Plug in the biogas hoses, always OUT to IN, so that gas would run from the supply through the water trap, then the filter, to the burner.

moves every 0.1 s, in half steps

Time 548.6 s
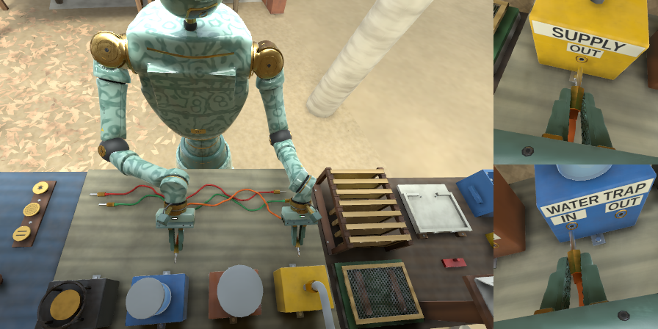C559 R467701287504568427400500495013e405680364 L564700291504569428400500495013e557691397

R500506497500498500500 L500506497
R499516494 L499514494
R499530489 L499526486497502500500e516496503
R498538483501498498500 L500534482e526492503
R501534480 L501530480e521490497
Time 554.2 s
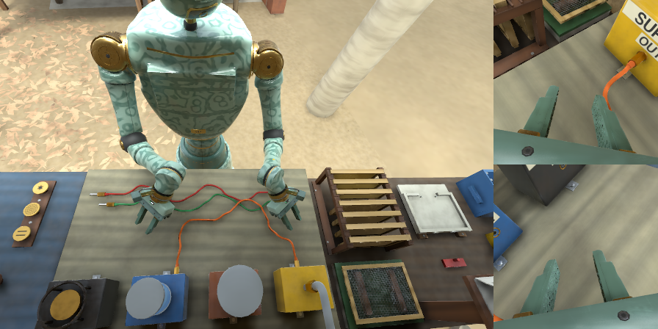C559 R435704305454570445424501565040e413693382 L565702310551569450430499428040e552695403

R443506544500540500500 L498508546500460500500
R443506544502540501500 L498506546501462498500
R443506544502542501500 L500506547501462498500
R443506544502542501500 L500508547500462500500
R443506544500540500500 L498508546500462500500
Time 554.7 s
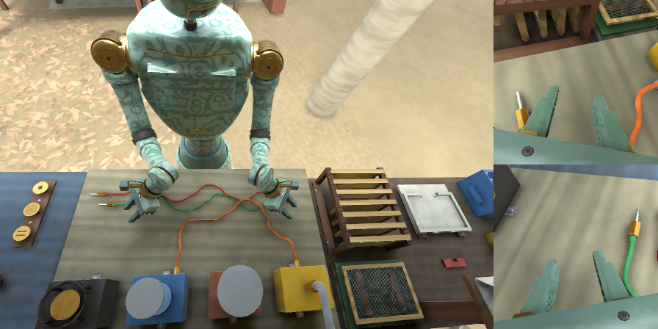C559 R420706316438571466452500588040e420696391 L565704322565570470459499409040e537698404

R443508544500540500500 L498506546500462500500
R443506544500540500500 L498506546501462498500
R444506545500540500500 L501506545501462498500
R447506542500538500500 L500506544500464500500
R450506539502536501500e505502507 L499506541500466500500
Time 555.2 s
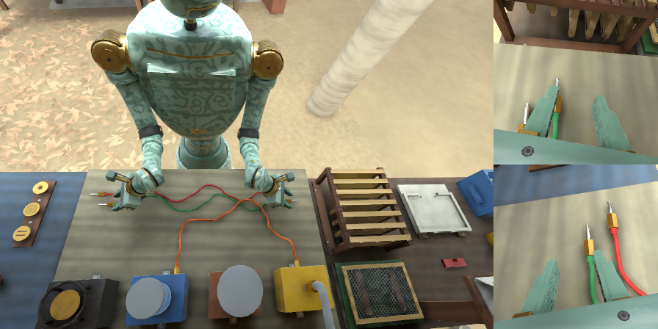C559 R405708327431571489485501599040e426697397 L566707334570571494492499400040e525698404

R460502529502528501500e497502500 L500504531500472500500
R473502519500518500500e497500500 L499502520500482500500
R488500511500510500500 L501500511500492500500e498498499
L501500506e504500498
Le504500498
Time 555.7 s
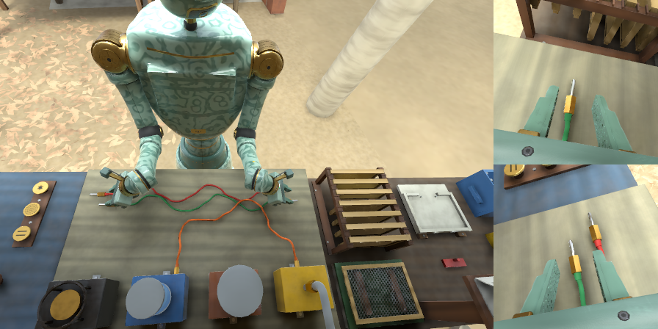C559 R400708330430571498497500600040e425697397 L566707338570571502503500400040e521697403

hold
L500498500500500500500
R500500500
hold
hold
L502498501
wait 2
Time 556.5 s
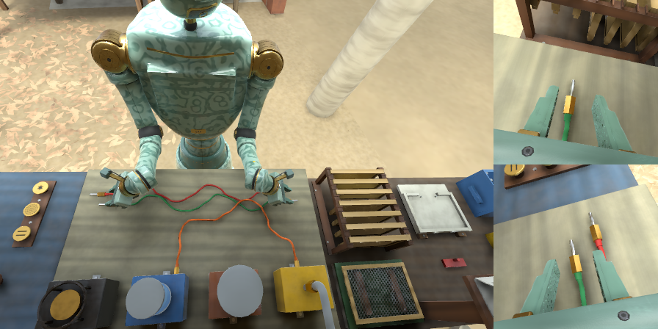C559 R400708330430571498497500600040e425697397 L566707338570571502503500400040e521697403

hold
R496510499500498500500 L500510500
R490522497500496500500 L502524501
R485538493500494500500 L502538504
R485548493500494500500e467508512 L503546505502500501500
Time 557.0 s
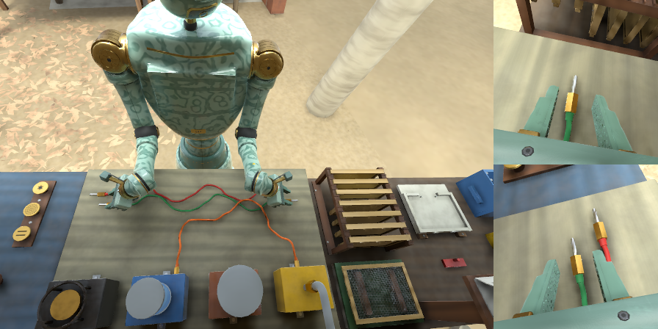C559 R398714329430571496494500600040e421698398 L566713338570571502503500400040e522698405

R488544495500494500500 L503544503
R494534498 L502536501
R498524499 L500524500
R500514500 L500514500
R502506501
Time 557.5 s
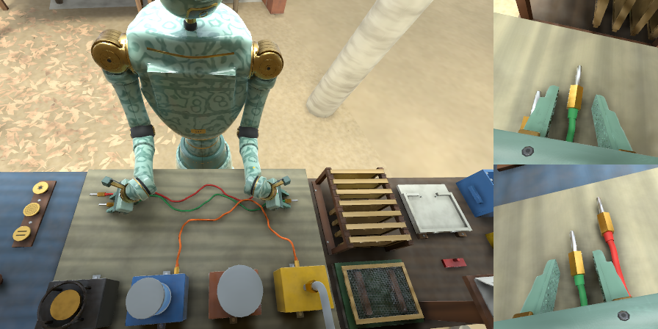C559 R397721328429571494492500600040e417699399 L566720338570571502503500400040e524699407

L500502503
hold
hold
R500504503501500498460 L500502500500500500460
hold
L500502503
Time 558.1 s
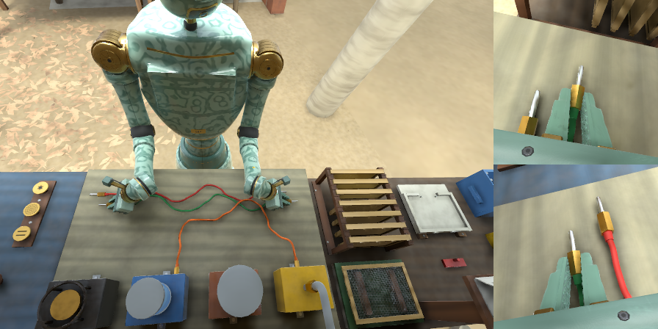C559 R397721328429571494492500600013e417699399 L566720337570571502503499400013e524699407

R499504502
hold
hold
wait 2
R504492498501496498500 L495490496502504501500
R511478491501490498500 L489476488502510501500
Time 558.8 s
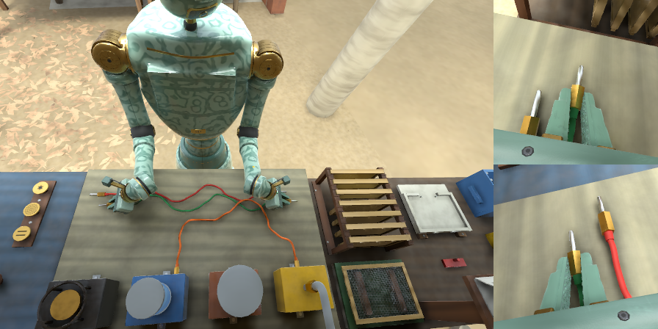C559 R398720328430571493490500599013e417699399 L566719337570571501501500400013e524699408

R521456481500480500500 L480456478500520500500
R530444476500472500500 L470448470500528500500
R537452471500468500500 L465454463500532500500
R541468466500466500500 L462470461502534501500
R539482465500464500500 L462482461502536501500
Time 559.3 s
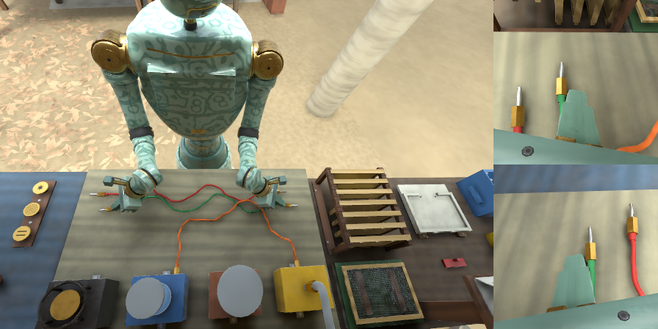C559 R407710321435571475463499593000e416698396 L557708329568571482474500403000e525698406

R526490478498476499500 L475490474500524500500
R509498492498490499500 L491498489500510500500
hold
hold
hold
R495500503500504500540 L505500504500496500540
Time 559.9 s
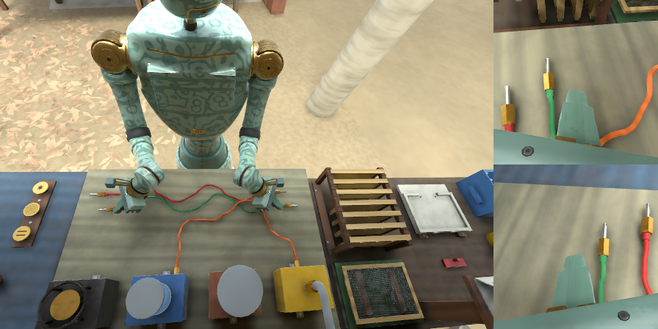C559 R409709319437571469456500590000e414698395 L555708326566571477467501406000e526698405

R488502508500510500500 L511502509500490500500
R477506515500518500500 L523504516498480499500
R468508520500526503500 L532506521498474499500
R464512522500528503500 L535510524498470499500
R465516520499528502500 L532514524500472497500
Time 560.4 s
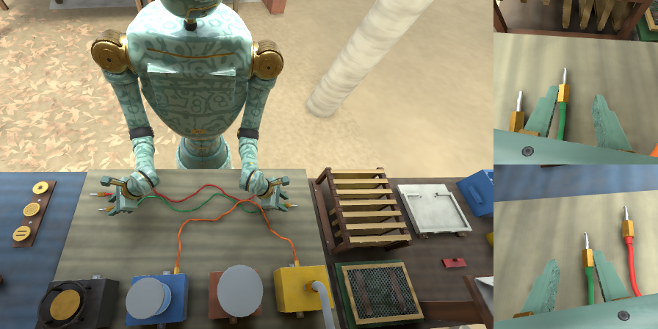C559 R402711323432571482475500597040e416698396 L562710331570571491487500401040e524698404

R472524515500522500500 L526524519500478497500
R481534510500514500500 L518534513500484500500
R492538506500508500500 L509538508500492500500
R497534503 L503534505
R499524502 L500524503
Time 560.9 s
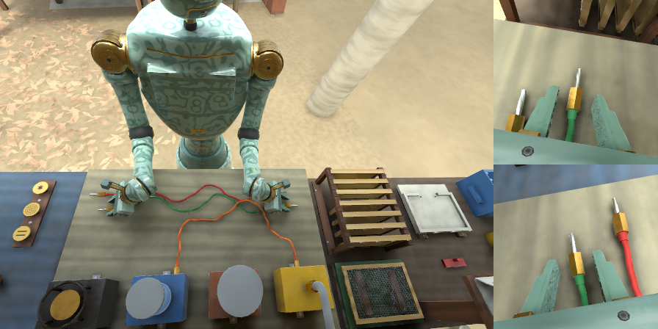C559 R398720325430571489485500599040e416699397 L566719333571570498497500400040e525698405

R499514502 L500514500
R500506500 L500506500
hold
hold
R500502500500500500460 L500500500500500500460
hold
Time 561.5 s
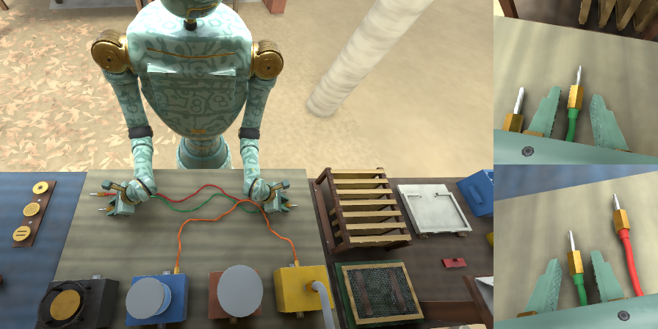C559 R398721324430571489484500599020e415699398 L566720333571570498497500400020e526698405

hold
hold
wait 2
R505488497500494500500 L494488495500504500500
R512474492500488500500 L486474488500512500500
R523456482500480500500 L477456478500520500500
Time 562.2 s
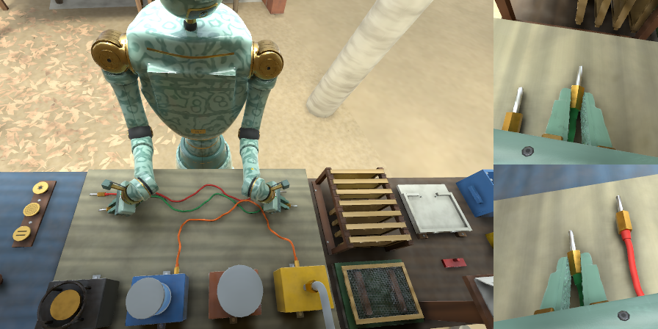C559 R399719324430570486480500598013e415699398 L564718332571570495493500400013e525698405

R533446476500472500500 L469448472502528501500
R541454469500466500500 L463456464502534501500
R543470468500464500500 L460470461502538501500
R544482466500462500500e470494480 L458482460499538502500
R542488465500462500500 L460488461499538502500
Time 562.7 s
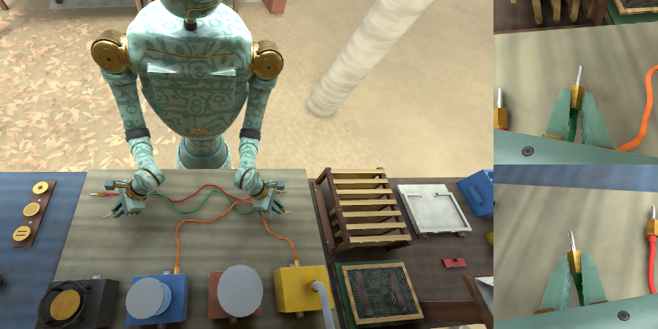C559 R410709316437570466452500588013e412697393 L555708323566570474463500407013e527698404

R544490463501462498500 L458490460502540501500
R545490465501460498500 L458490460502540501500
R545490465498460499500 L458490460500540503500
R544490466498462499500 L460490461500538503500
R544490466501462498500 L460490461500538503500e536494485
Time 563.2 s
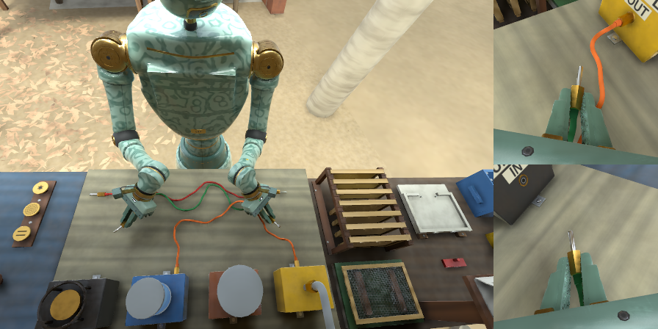C559 R421707306453570447425500566013e404695387 L543705312553571453433501426013e534697402

R544490466501462498500 L458490460500540503500
R544490466498462499500 L458490460502540501500
R544490466498460499500 L458490460500538500500
R544490466501460498500 L460490461499538502500
R545490465501462498500 L460490461500540503500
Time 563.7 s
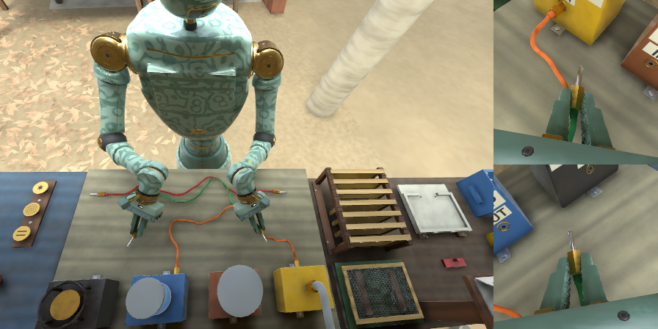C559 R433704297474571434407499536013e396689378 L532702302533570437411501454013e542695396

R547490466498462499500 L460490461500540503500
R544490466498462499500 L458488460500538503500
R541490466501462498500 L460488461500536503500
R538488470501464498500 L464490465502534501500
R529492477500474500500 L472494474502528501500
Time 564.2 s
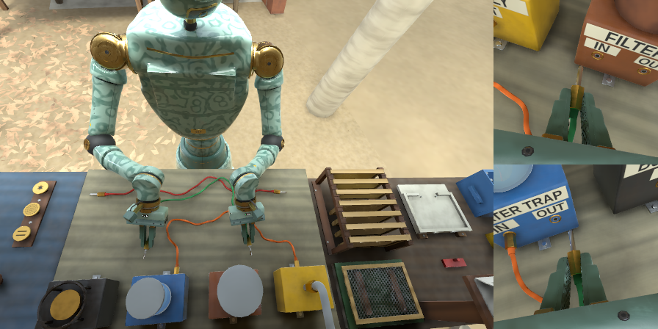C559 R444702288498571430400500503013e390682370 L521699292510571430401500487013e549690389

R520494485498482499500 L483494483500518500500
R511496493 L492496494499508502500
hold
hold
hold
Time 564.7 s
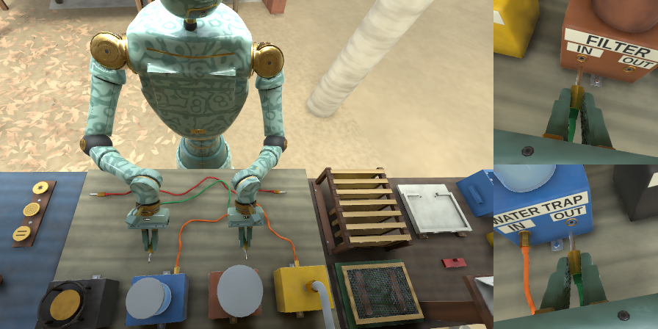C559 R447702286504570429400500495013e390680368 L519699289504571429400500495013e551688387

hold
hold
R498500499
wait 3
R500506497 L500506497
R501516493502498501500 L499516492498502499500
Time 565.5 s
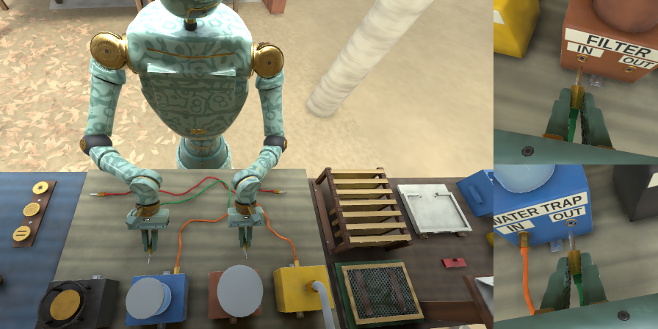C559 R447702286504571429400500495013e390680368 L519699289504571429400500495013e551688387

R502528486 L499528486
R501536480503498500500 L500536482497502500500
R501532477 L499532479
R502522476501498498500 L499522476
R504512477 L499510476
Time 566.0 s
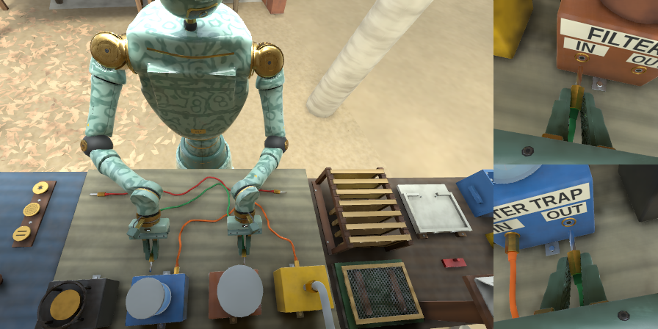C559 R447710280505572431400500493013e391679366 L518707284503570428400500496013e551687386

R504502477 L501502477
R502498476 L502500476
R501498474 L502498473
R502498470 L500498472
R503500469 L500500469
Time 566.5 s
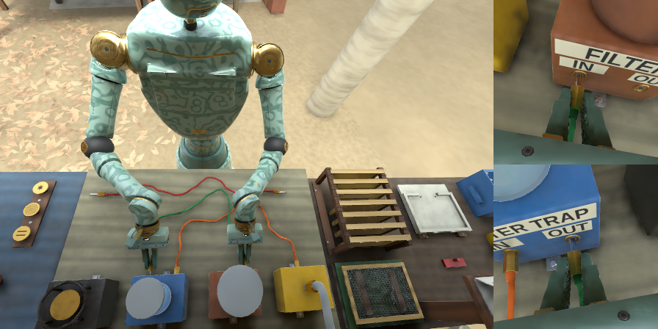C559 R448711274505572431400500493013e394676363 L519708278503570429400500496013e550684381

R504500461 L501500459
R504500454 L503500453
R503498456 L500498456
R503498459 L501498459
R504498467
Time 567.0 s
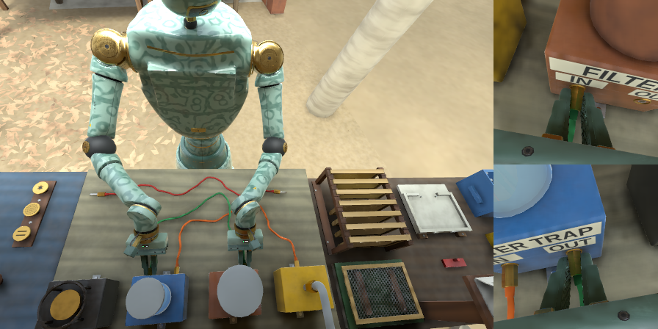C559 R448711269505573432400500493013e397673360 L519708273504571430400501496014e548681376

R503498474 L501498474
R503498481 L500498482
R501498490 L499498489
R501498498 L498498496
R500498503 L499498502e498510512
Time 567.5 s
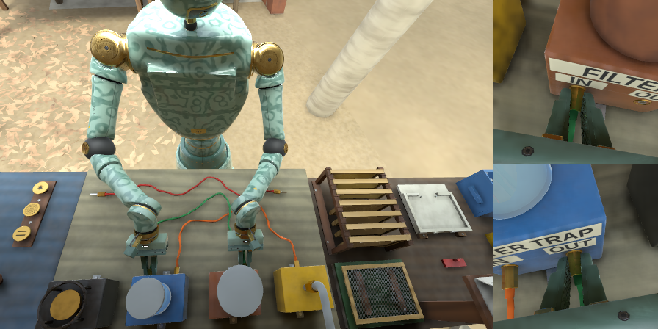C559 R448711269505573432400500493013e396674360 L519708273503571429400500496013e549682377

R502498504 L497498503
hold
hold
R500496503500498500527 L499496502497500500527
hold
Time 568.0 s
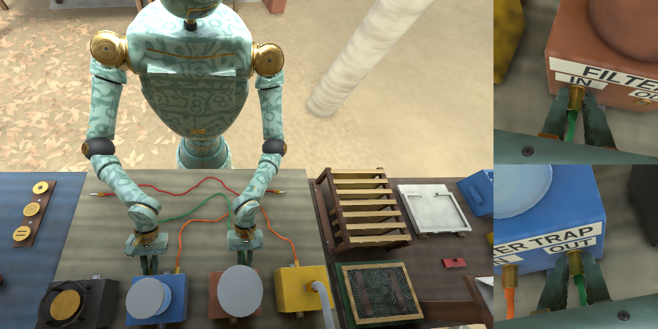C559 R448711270505572431400500493034e396674361 L519708273503569428400500496034e548683378

hold
hold
hold
hold
hold
Le525484489
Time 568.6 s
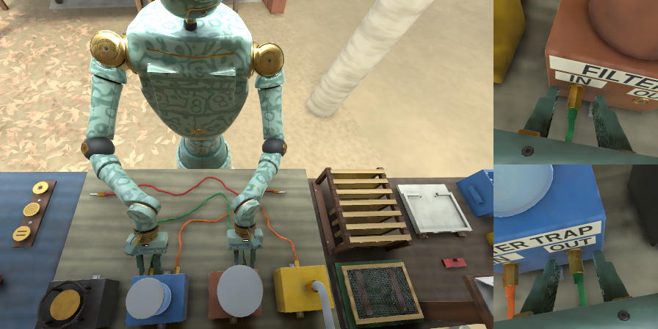C559 R448711270505572431400500492040e396674361 L519708273503569428400500496040e548683378

L500498500e548466480
L504496498e556454474
Le551450473
L503498500e546448473
L503496500e540446474
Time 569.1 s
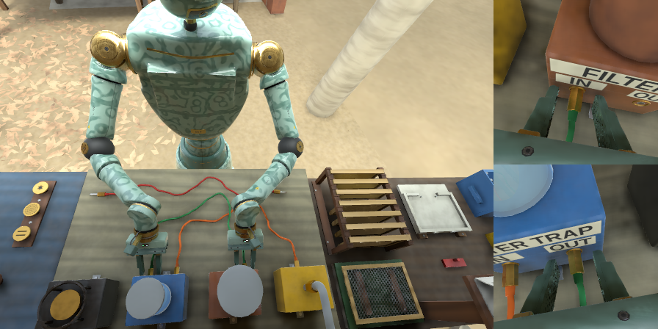C559 R448711270505572431400500492040e396675361 L518708273503569428400500496040e561672372

L503496500499500502500e533442473
Le527440473
L500496500e520440473
Le516440472
L500496500500500500500e510438472
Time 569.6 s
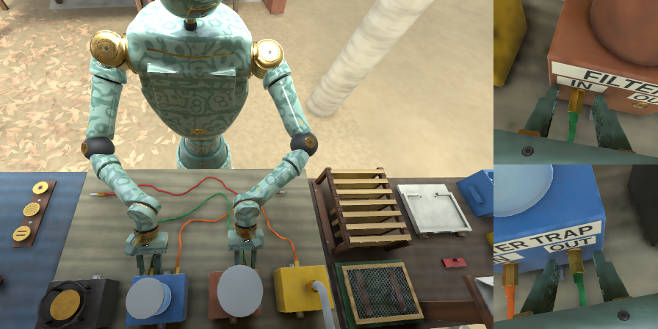C559 R448711270505572431400500492040e396674361 L519708273503569428400500496040e567656365

L500496500e505438473
L498494499e499438473
Le493438474
R501494506 L499492504e496450483
R500484516 L498482514e507466495
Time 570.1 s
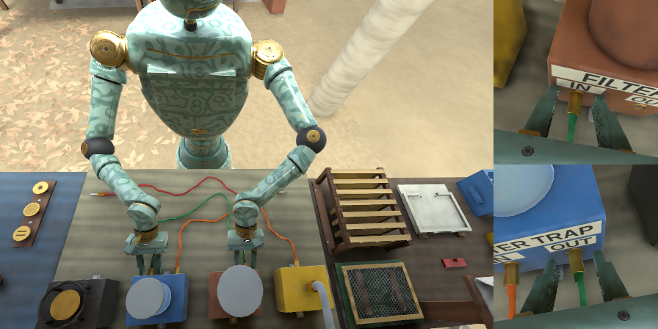C559 R448710271505572431400500492040e395675361 L519707274503569428400501496040e567641359

R496470530500502500500 L498468530499498502500e520476507
R491456545500506500500 L500456547500494500500
R482458553500512500500 L506456555500488500500
R470472558500522500500 L514474558500478500500
R460490555499532502500 L522490558500470500500
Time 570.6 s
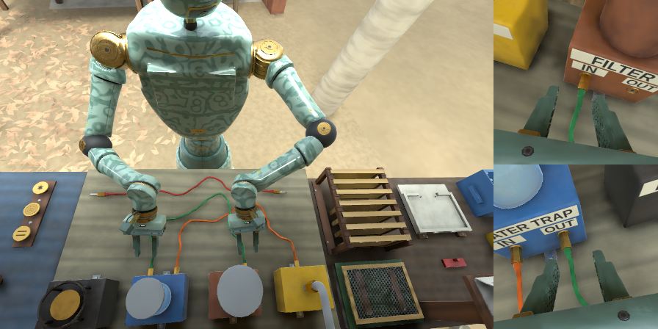C559 R443701283498572430400501504040e391678366 L521699287511569429401500485040e574636362

R454500552499536502500 L526500556500464500500
R451506553502538501500 L529504556500460500500
R448506553502540501500 L529506558501460498500
R448506553500540500500 L529508558501460498500e496510499
R450506554500540500500 L529506556500460500500e494508498
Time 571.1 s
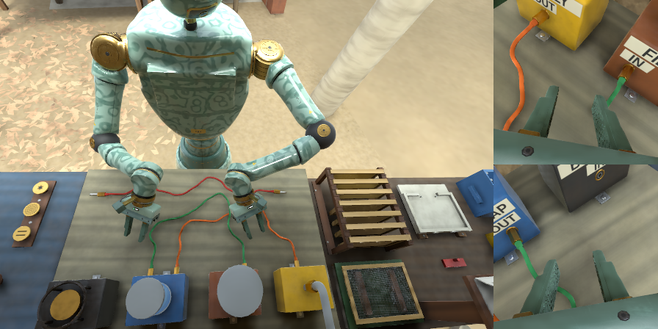C559 R431702296475572435407501537040e392686376 L529700301534570437412500452040e575639363

R450508554502540501500 L531506557500458500500e494510498
R450508554500540503500 L529508558500460500500
R450508554500540503500 L529508558501460498500
R450506554502540501500 L528508557501460498500e494498495
R450506554502540501500 L529506556502460501500e494486492
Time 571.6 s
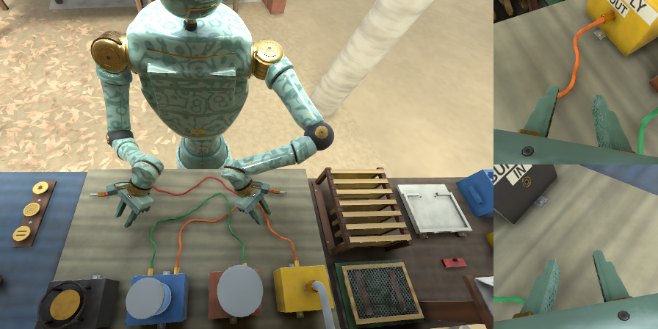C559 R417704310454572448425500567040e399694387 L537702316554570453435500424040e574641363

R450506554502540501500 L529506556500460500500e495484493
R450506554499542502500 L531506557500458500500
R450506554499542502500 L528508557500460500500
R451508553502540501500 L528508557502460501500
R451506553502538501500e543512536 L529508556502460501500
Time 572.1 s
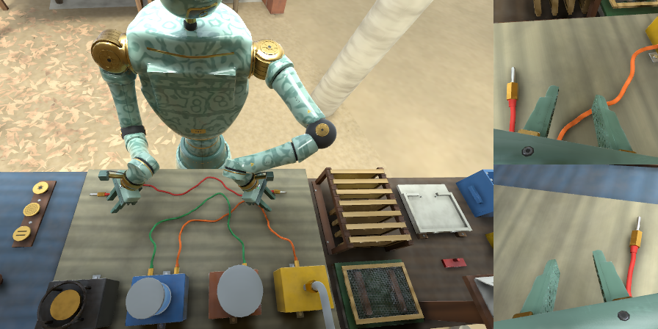C559 R404706324439572468453500588040e408699398 L545704330566571476465500406040e574637362

R451506553502540501500e550510537 L531506557502458501500
R450506554502540501500e554506535 L529506558500460500500
R452506554500538500500e550502531 L528506557500460500500
R454506552499538502500e538500524 L528508554500462500500
R461506543500532503500 L523506545502468501500
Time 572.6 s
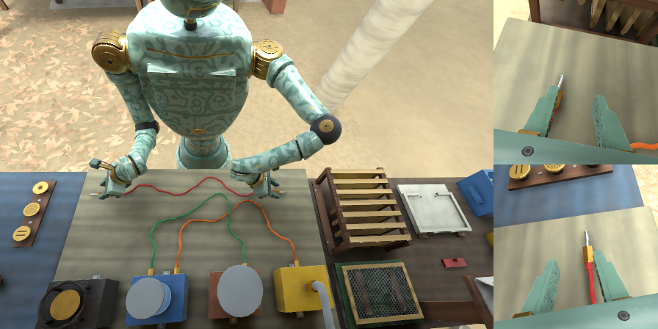C559 R392707337431572490486500599040e419700406 L554706345570571500500500400040e576633363

R472504531502522501500 L516504531502478501500
R485502518502512501500 L509502518500486500500
R494500508500506500500
R499500502500502500500
hold
hold
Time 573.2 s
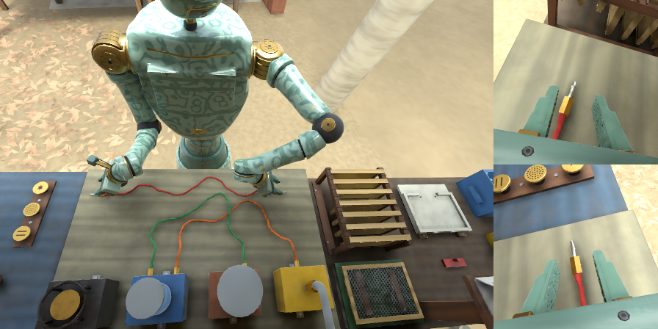C559 R389708340431572496494500600040e421700407 L555707348570571506509500400040e577632363

R497508497 L500508503500506500500
R493520496500498500500 L501518506499512502500
R490536497 L501532508500518503500
R490546494500498500500e463504510 L501544508502522501500
R491546492500498500500 L502546507500520500500
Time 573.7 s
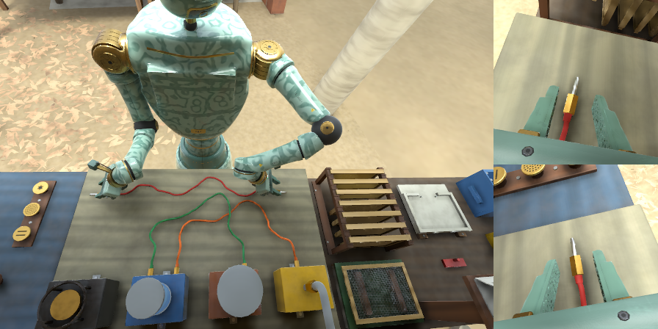C559 R387715339430572495493500600040e416701409 L555713349569572498497500400040e579637366

R493540496 L502540504500512500500
R497530500 L500528503500506500500
R500518500 L499516502
L499506502
R500504500
